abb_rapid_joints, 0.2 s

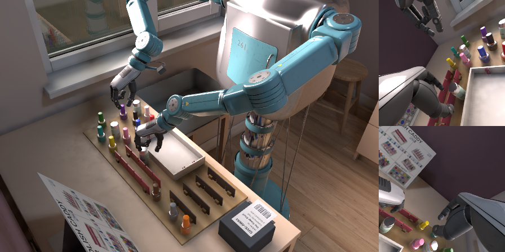R joints 98 45 -115 114 38 -65 94, 514 -201 212, 8 -1 -100, 99 -11 8, 7, tips 15 30 124, 16 62 125, 6 43 74. L joints 83 5 -117 75 45 -33 64, 510 -70 100, 3 -3 -100, -77 64 -5, 26, tips 16 -18 124, 15 -76 126, 6 -44 74. Torso joints 398. Base. Camera 947 677 922, -49 -59 -64, -78 63 1
T_ROB_R: MoveAbsJ [97.7,44.7,-114.7,113.6,38.4,-65.0,94.3], vmax, fine, tool0;
T_ROB_R: g_MoveTo 7.4;
T_ROB_R: Set_thumb [15.3,30.4,124.0];
T_ROB_R: Set_index [15.6,62.4,125.1];
T_ROB_R: Set_middle [5.9,43.3,74.2];
T_ROB_L: MoveAbsJ [82.8,4.5,-116.7,74.8,45.1,-33.2,63.7], vmax, fine, tool0;
T_ROB_L: g_MoveTo 26.5;
T_ROB_L: Set_thumb [15.6,-18.2,124.5];
T_ROB_L: Set_index [14.9,-75.6,125.6];
T_ROB_L: Set_middle [6.1,-43.8,74.4];
Set_torso [397.5];
Set_base [0.0,0.0,0.0];

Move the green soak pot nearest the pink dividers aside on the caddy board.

T_ROB_R: MoveAbsJ [97.7,44.8,-114.7,113.6,38.4,-65.0,94.3], vmax, fine, tool0;
T_ROB_R: g_MoveTo 7.5;
T_ROB_R: Set_thumb [15.3,30.4,123.9];
T_ROB_R: Set_index [15.5,62.9,125.2];
T_ROB_R: Set_middle [5.9,43.2,74.1];
T_ROB_L: MoveAbsJ [82.9,2.1,-116.4,72.1,47.4,-33.3,62.2], vmax, fine, tool0;
T_ROB_L: g_MoveTo 26.2;
T_ROB_L: Set_thumb [15.5,-18.4,124.4];
T_ROB_L: Set_index [15.6,-75.5,125.3];
T_ROB_L: Set_middle [6.8,-43.9,74.1];
Set_base [-0.1,0.1,0.0];
